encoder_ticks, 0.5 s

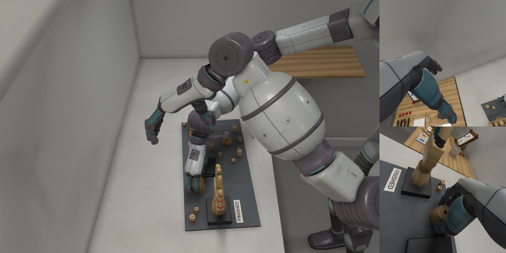R joints 69 30 -78 77 76 -43 -20, 751 -22 50, 1 0 -100, 50 86 1, 43, tips 21 24 153, 34 88 154, 9 87 155. L joints 87 33 -42 90 49 -101 35, 804 204 570, 0 0 -100, -100 0 0, 119, tips 22 14 152, 30 -130 154, 6 -130 154. Torso joints 554. Base. Camera 841 861 1215, -6 -72 -69, -99 14 -5
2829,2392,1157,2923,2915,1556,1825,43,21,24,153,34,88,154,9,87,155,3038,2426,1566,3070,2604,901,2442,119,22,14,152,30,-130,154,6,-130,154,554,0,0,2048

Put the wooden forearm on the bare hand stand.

2875,2443,1158,3012,2905,1517,1903,27,23,51,147,32,74,151,9,74,150,3038,2426,1566,3071,2604,900,2443,119,22,14,152,30,-130,154,6,-130,154,554,0,0,2048
